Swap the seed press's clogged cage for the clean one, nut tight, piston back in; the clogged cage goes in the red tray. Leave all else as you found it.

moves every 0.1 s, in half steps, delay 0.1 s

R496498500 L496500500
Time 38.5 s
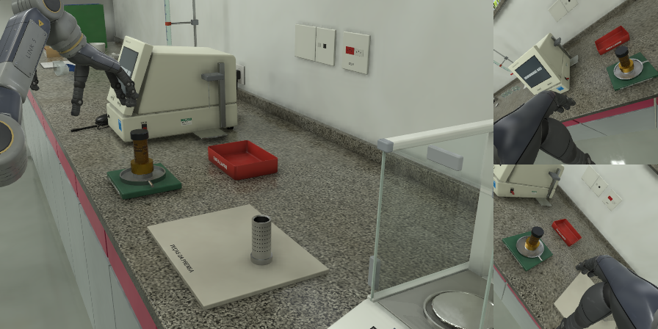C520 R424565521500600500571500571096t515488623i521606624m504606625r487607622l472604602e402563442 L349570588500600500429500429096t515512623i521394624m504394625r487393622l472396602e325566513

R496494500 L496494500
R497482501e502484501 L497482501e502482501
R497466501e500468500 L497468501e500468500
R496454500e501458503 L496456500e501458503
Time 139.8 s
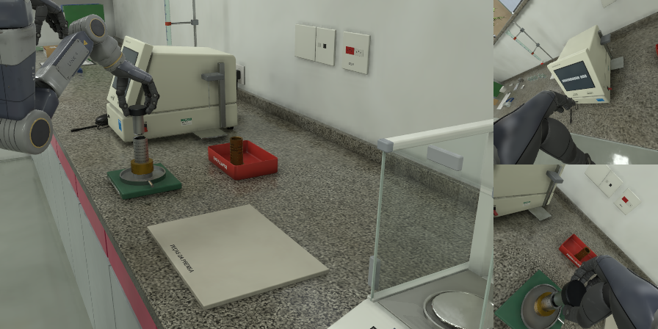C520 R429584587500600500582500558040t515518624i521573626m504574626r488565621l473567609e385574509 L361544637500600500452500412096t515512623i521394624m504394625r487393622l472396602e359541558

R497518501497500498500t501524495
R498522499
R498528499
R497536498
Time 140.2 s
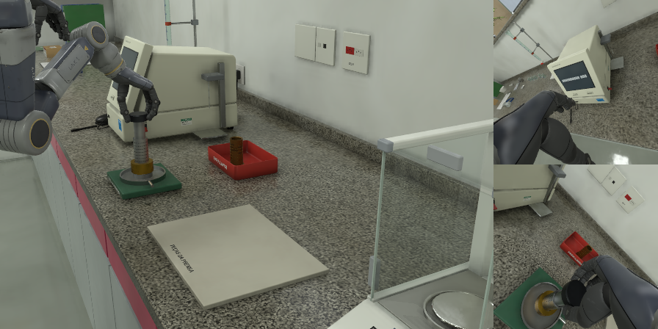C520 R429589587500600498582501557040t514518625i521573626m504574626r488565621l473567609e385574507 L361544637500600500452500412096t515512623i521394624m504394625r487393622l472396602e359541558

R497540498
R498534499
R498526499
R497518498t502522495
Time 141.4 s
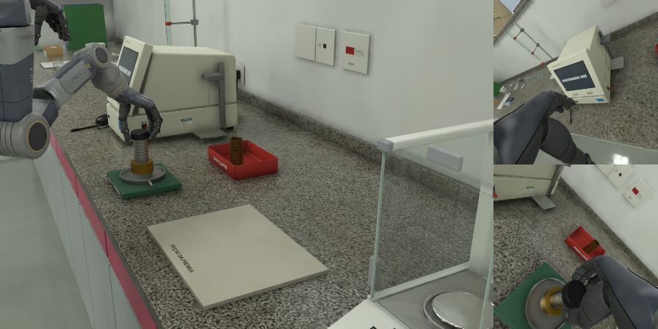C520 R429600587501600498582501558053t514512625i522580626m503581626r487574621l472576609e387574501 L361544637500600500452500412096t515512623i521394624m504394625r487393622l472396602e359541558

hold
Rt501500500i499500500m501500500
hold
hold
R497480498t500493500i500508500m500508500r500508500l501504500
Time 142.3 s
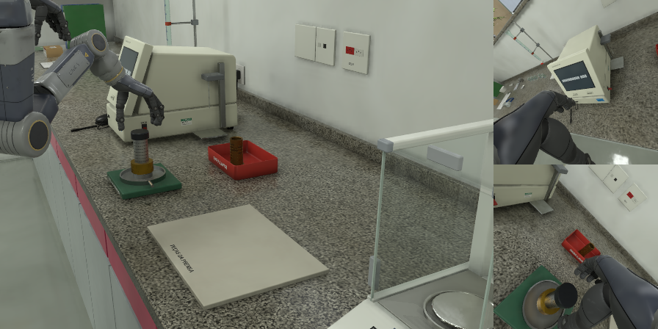C520 R428590586501600498582501557078t515500625i521593625m504594625r487594621l473590609e386574504 L361544637500600500452500412096t515512623i521394624m504394625r487393622l472396602e359540558

R476436455502500501500l499505498
R473446445
R473454445
R477466457502500501500
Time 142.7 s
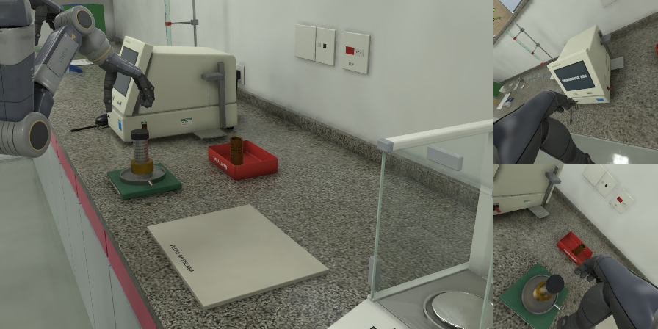C520 R424577576500600500582500557080t515499625i521594625m504594625r487595621l473594608e386574503 L361544637500600500452500412096t515512623i521394624m504394625r487393622l472396602e359541558

R485478472
R491490485
hold
hold
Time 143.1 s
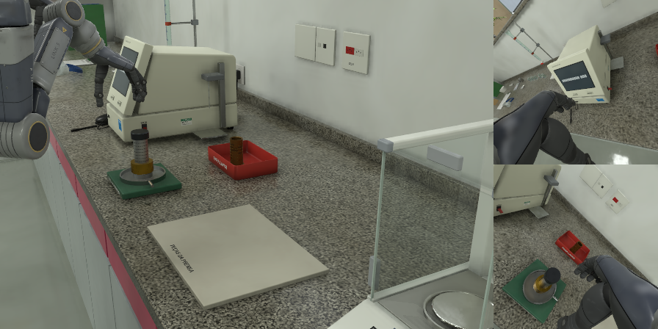C520 R421573571500600500582500557080t515499625i521594625m504594625r487595621l473594608e387574499 L361544637500600500452500412096t515512623i521394624m504394625r487393622l472396602e359540558

R498498499
hold
hold
hold
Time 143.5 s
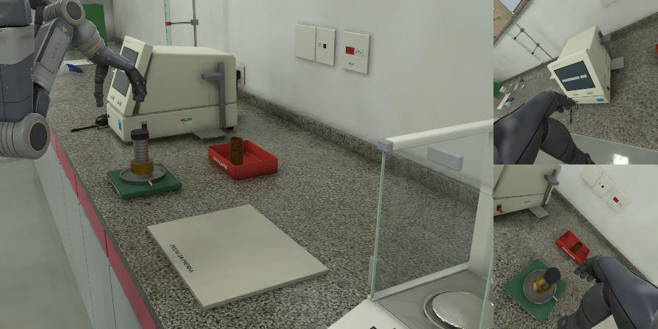C520 R421573571500600500582500557080t515499625i521594625m504594625r487595621l473594608e387574500 L361544637500600500452500412096t515512623i521394624m504394625r487393622l472396602e359540558

hold
hold
hold
hold
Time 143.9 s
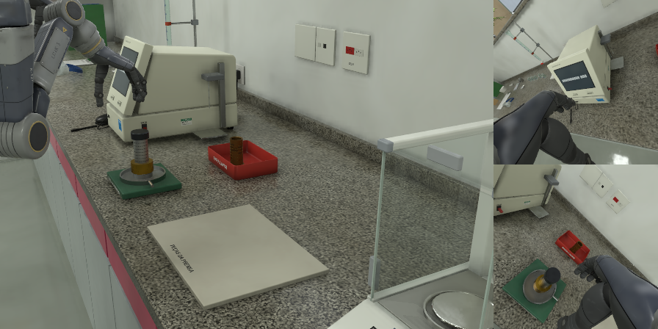C520 R421573571500600500582500557080t515499625i521594625m504594625r487595621l473594608e387574500 L361544637500600500452500412096t515512623i521394624m504394625r487393622l472396602e359540558

hold
hold
hold
hold
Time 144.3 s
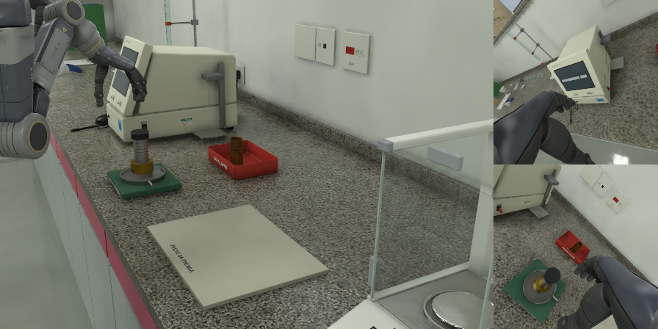C520 R421573571500600500582500557080t515499625i521594625m504594625r487595621l473594608e387574500 L361544637500600500452500412096t515512623i521394624m504394625r487393622l472396602e359540558

done
